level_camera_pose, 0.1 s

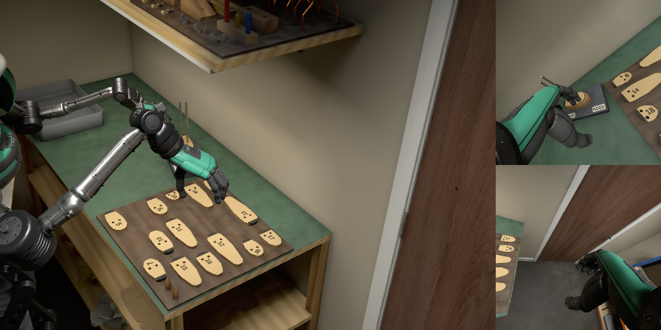R -82 770 1029, 1 100 0, 100 -1 5, 61, tips 15 9 124, 21 85 126, 4 85 125, -12 86 122, -28 88 109. L -291 1042 1741, 2 100 2, -81 3 -58, 71, tips 15 -4 124, 24 -90 126, 6 -90 126, -10 -40 66, -21 -39 59. Base. Camera 1248, 2 56 83, 100 -3 0
R480692507501600500600499505061t500500500i500500500m500500500r500500500l500500500 L427761685502600502419503442071t500500500i500500500m500500500r500500500l500500500 B500500500

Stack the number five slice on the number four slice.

R480692507501600500600499505062t500499500 L427761684502600502419503442071t500501500
